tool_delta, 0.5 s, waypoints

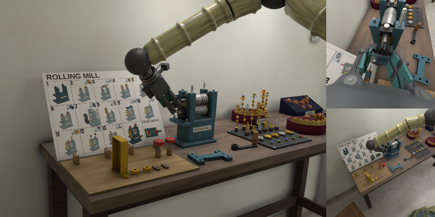R 37 247 1199, 49 69 54, 53 25 -81, 46. Base. Camera 400, 1 22 98, 100 -4 0

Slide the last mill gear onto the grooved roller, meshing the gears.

R507500506503501499490 B500500500
